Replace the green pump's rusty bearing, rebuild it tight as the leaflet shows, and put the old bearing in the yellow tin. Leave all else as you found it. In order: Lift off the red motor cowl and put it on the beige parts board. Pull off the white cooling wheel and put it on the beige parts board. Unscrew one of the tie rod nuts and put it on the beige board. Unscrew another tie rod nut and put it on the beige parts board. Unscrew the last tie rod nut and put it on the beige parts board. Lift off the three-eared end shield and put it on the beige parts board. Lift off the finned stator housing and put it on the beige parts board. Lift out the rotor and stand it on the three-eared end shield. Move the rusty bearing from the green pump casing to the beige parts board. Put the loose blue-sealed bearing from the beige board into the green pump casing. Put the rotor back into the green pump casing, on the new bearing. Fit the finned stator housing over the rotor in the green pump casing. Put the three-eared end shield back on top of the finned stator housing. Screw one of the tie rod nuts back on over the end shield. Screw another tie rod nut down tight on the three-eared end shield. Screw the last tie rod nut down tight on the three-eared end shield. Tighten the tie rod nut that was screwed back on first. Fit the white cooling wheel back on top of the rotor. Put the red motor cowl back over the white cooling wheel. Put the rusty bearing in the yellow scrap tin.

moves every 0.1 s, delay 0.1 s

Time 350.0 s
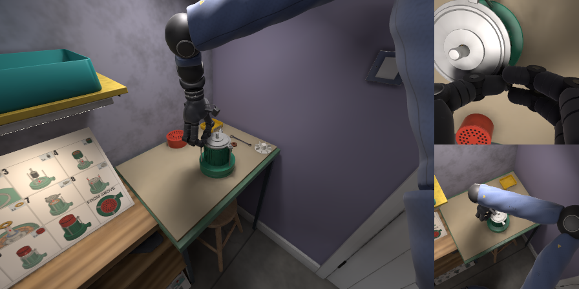C537 R486592381507600502438506421000t500488659i515504657m485513661e579470350 E492536

R496500497504548500500
R496500497503548500500e499512509
R496500498503548501500e499511508
R496500499504548501500e499511508
R496500499504548500500e498511508
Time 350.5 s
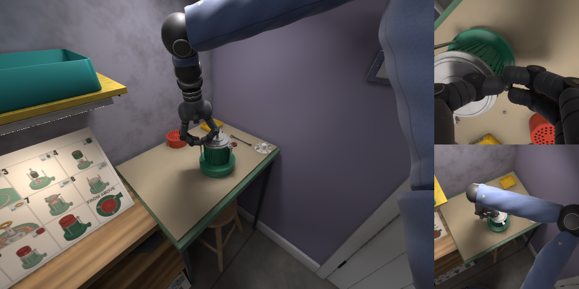C537 R484592380507600502400507500000t500488659i515504657m485513661e579475354 E492536

R496500500504548500500e498512508
R496500500503539501500e499510507
R498500500502520500500
R499500499501506500500
hold
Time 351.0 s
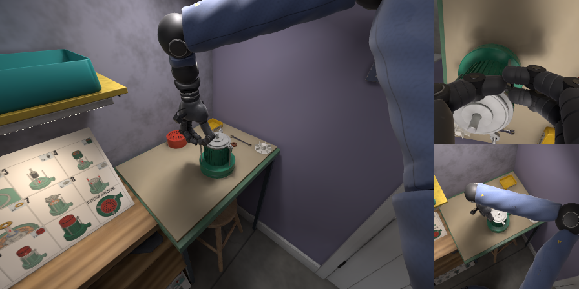C537 R483592380508600502420505559000t500488658i515504657m485513661e578479356 E492536

hold
R499499499t500504498m500494497e499498498
R499498499499496500500t500501500m500499500e497489493
R500498499498482499500t500499500i500501500m500501500e496483489
R502498498498467499500t500497500i500503500m500503500
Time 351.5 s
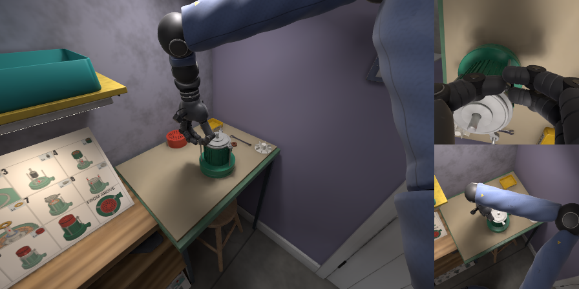C537 R483592380508600502417506556000t500488659i515504657m485513661e578477355 E492536

R502498498497459499500t500496499i500505500m500505500e500489492
R503497499496455499500t500495500i500509502
R503498499496453499500i500509502m500502499e499490493
R502498499496453499500i500507502
R502498500497455499500
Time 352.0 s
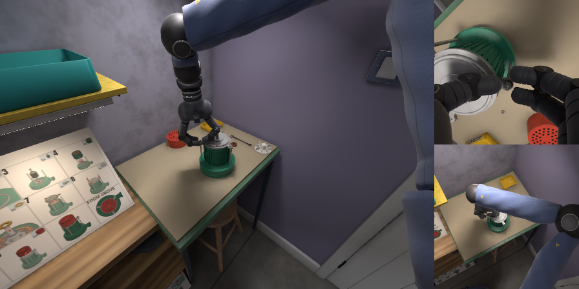C537 R485592380508600502403508479010t500482658i515514659m485517661e577470350 E492536

R501499500497456499500i500502501e501500499
R501499501496455499500
R501498502496453499500
R501498502497452499500e495490493
R500498502497452499500
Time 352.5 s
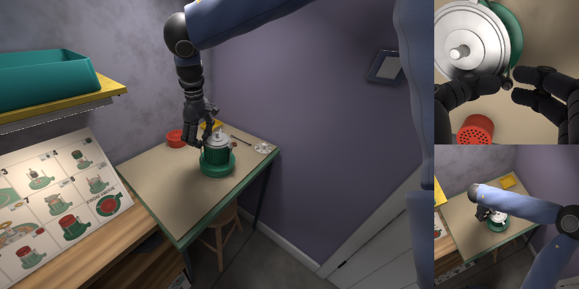C537 R486591381508600502453505412012t500482659i515516660m485517660e577467347 E492536

R499498502496452498500e492490493
R499498503496452498500
R499499502496452499500e492490492
R498499502496451499500
R497498501497451499500
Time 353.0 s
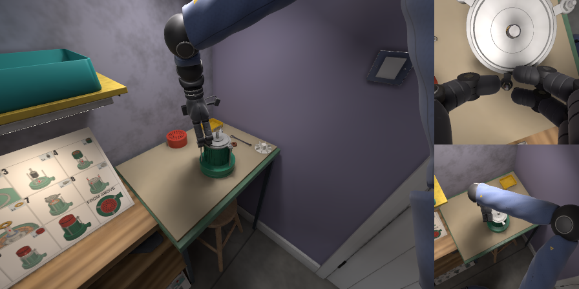C537 R486591383508600502540498408012t500482659i515516660m485517660e572460343 E492536

R497499501497451499500e490490492
R497499501496451499500
R496499500496450499500e487490491
R495499499496450499500e487490490
R495499499496450499500e486490490
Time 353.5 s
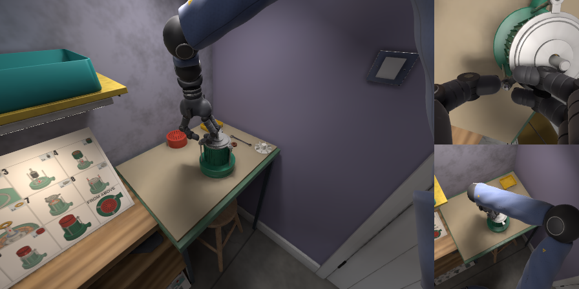C537 R484592384508600502597492478012t500482659i515516660m485517660e566454338 E492536

R496498499496450499500e487490490
R496499498496449499500e487490490
R497499497496449499500e486490489
R497500496496450499500
R497500496496450499500
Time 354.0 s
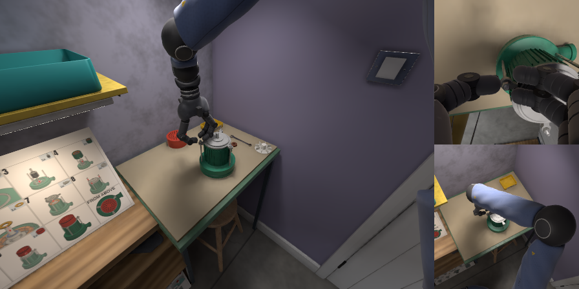C537 R483592383508600502575492566012t500482659i515516660m485517660e558448331 E492536

R498500496496450499500e485491488
R498499496496453499500
R499498497498471499500
R500499498499490500500
hold
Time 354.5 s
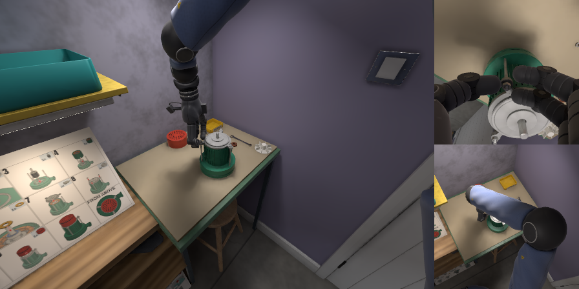C536 R482592382508600503511497599012t500482659i515516660m485517660e551443324 E492536

R499499500500500500500
hold
Rt500505500i500496500m500496500
R499499498500502500500i500495500m500495500e504504506
Rt500505500m500495500e508507509
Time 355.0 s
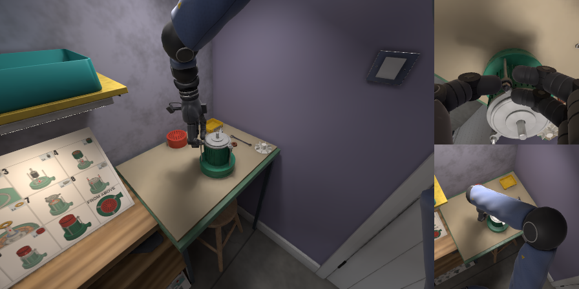C537 R482592382508600502511497599008t500484659i515515660m485515660e551443324 E492536

Rt500504500i500495500m500495500e508508510
R499499499500499500500t500504500i500495500m500499500e507507510
R499498499501500500500t500499500e508507510
R499499499501505500500t500501498i500500499m500497498e511511514
R499499501502522500500t500504496i500499498m500495497e515517520
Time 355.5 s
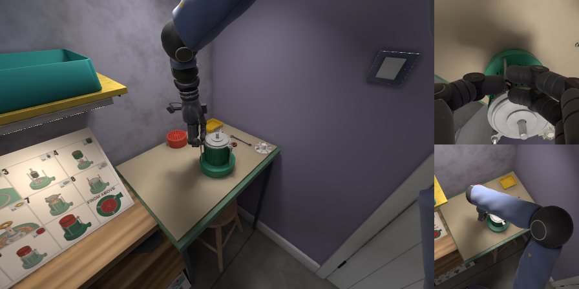C537 R482592382508600503513496599001t500487659i515508660m485513661e556446328 E492536

R500499502503540500500t500506496i500498497m500493496
R501499502504549501500
R501499501505551501500t500507496i500497499m500493496
R501499501505550500500e508513513
R502499501505550500500m500492496
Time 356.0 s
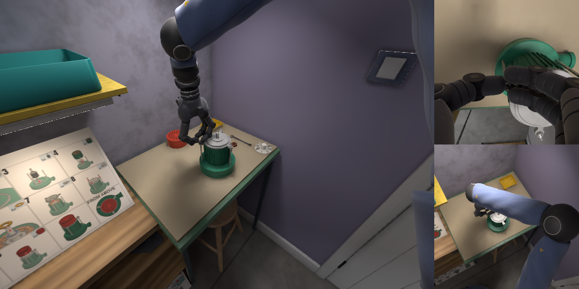C537 R482592383508600503579492561000t500488658i515506657m485513661e564453337 E492536

R502499500505550501500e509512512
R503499499505550501500t500507496m500491496
R503499499505550501500
R503500498505550501500e509514511
R502500497505549501500
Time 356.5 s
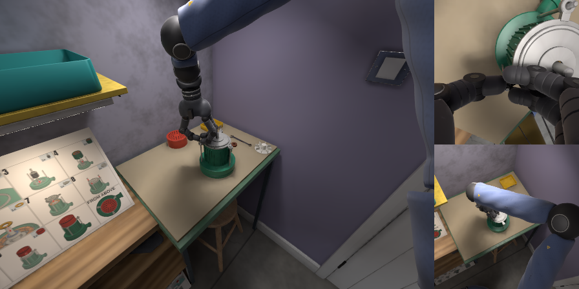C537 R484592384509600503596492472000t500488658i515505657m485513661e569460343 E492536

R502499496504548501500e507512510
R502500496504548501500e507512509
R501500495505547501500e505512509
R500500495505545500500e505512509
R500500495504544500500e504511509
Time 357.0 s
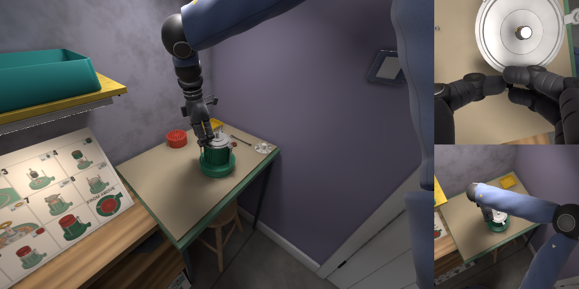C537 R486592383510599503538499407000t500488659i515505657m485513661e574465347 E492536

R499500495504544501500e501504503
R499500495505545501500e500503503
R498500495506547501500e501508506
R497500495505548501500e502512509
R497500496505547501500e502512509
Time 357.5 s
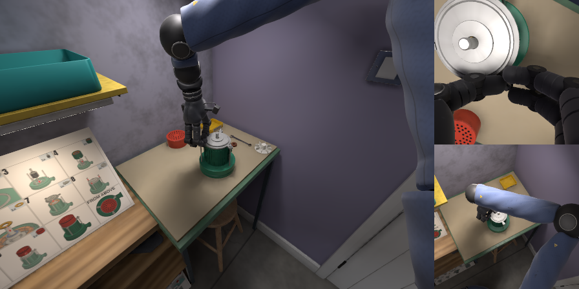C537 R486592381510599504455508411000t500488659i515505657m485513661e575468349 E492536

R496500496505547501500e501512509
R496500496506548501500e500512509
R496500497506548501500e499512509
R496500498505548501500e499511509
R495500498505548501500e499511508
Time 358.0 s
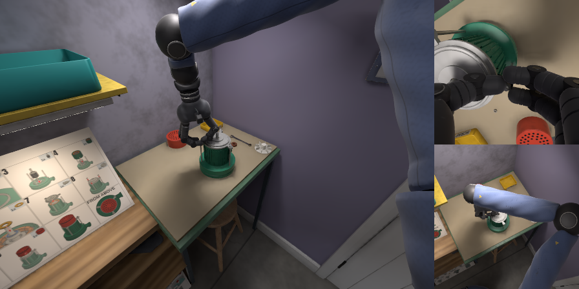C537 R485592380511599504403512481000t500488659i515505657m485513661e576473353 E492536

R495500499506548501500e499512508
R495500500506547501500e499512508
R496500500505540501500e499510507
R497500500503522501500e500506505
R498500499501507500500
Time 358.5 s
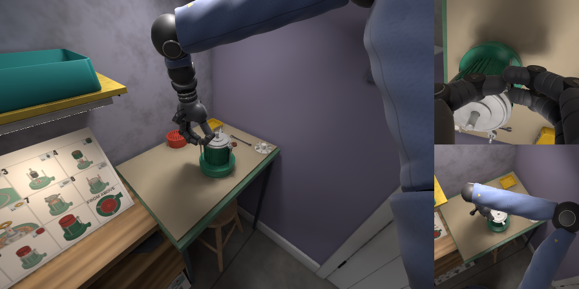C537 R483592380512599504419508558000t500488659i515505657m485513661e575478356 E492536

R499500499
hold
Rt500504497m500494497
R499499499t500501500m500499500e499496497
R499498499499492500500t500499500i500501500m500501500e496485490
R501497498497475499500t500497500i500503500m500503500e496482487
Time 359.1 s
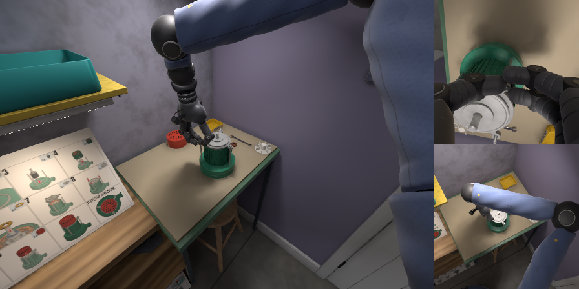C537 R483592380512599503420508560000t500488659i515505657m485513661e574478356 E492536

R502496498495461499500t500496500i500505500m500505500
R502498498495455499500t500495500i500508501m500505500e501490493
R503498499495453498500i500508502m500502499
R503498499494452498500i500507502e498490493
R502498500494452498500i500504502
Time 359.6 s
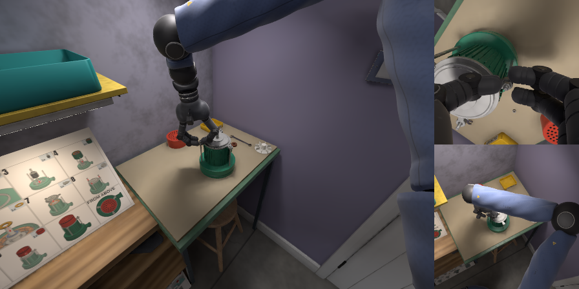C537 R484592380512599504401512496010t500482659i515512658m485518661e573470351 E492536

R502498500494452498500e498491493
R502498501494454498500i500501501e500497497
R501498501495457499500
R501499502495456499500
R500498502495454498500i500501500
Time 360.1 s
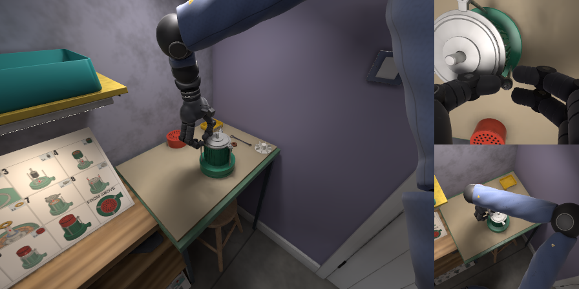C537 R486591381512599503440510421012t500482659i515516660m485517660e573466347 E492536

R499499502495453498500e492491493
R498499502494452498500
R499498502494452498500
R499498502494452498500e492490493
R498499502495451498500
